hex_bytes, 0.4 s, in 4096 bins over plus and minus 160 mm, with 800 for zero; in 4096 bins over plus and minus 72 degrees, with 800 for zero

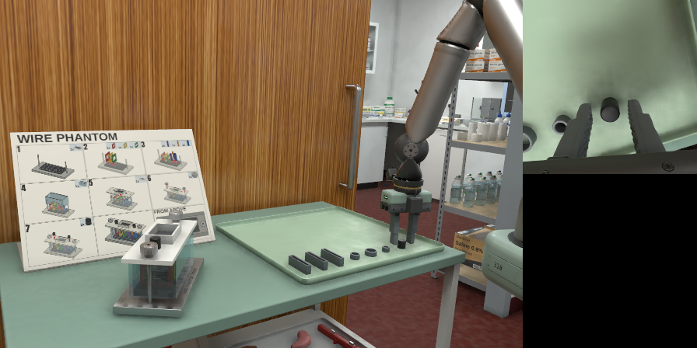R 358 354 1052, 0 100 0, 96 0 26, 35. Base. Camera 1242, 1 19 98, 100 -4 0

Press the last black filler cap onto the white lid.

7FC7FA82C800800800AEC800800800
